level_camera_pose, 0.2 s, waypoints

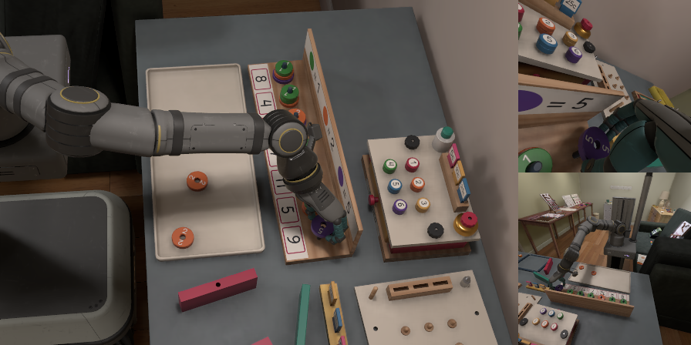R 181 1154 582, 0 100 0, 72 0 -69, 37, tips 13 15 105, 17 65 105, 3 63 105. Base. Camera 1226, 5 86 51, 100 -6 0
R545788395500600500572500431037t500500500i500500500m500500500 B500500500

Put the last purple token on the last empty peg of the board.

R545795395500600500572500431022t501511499i500492499m500497499
